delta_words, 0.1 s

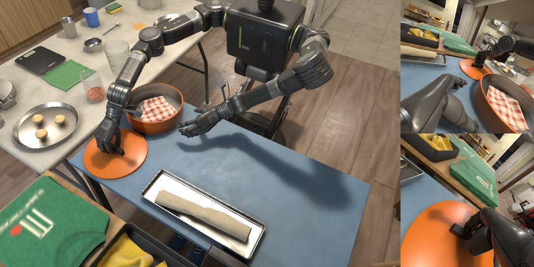R -332 898 695, 0 100 0, -53 0 -85, 13, tips 15 30 124, 20 57 126, 4 57 125, -13 58 121, -29 56 109. L -48 862 818, -71 54 45, 53 0 85, 96, tips 15 12 123, 21 -104 125, 4 -106 126, -13 -106 122, -28 -105 102. Base. Camera 1691, 0 76 65, 100 0 0

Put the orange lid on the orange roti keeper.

R up 16 tipaway 0 close 12t506545476i499477488m501488495r501495498l502497499 L right 0t500500501i500498500m500500500r500500500l501500500 B500500500
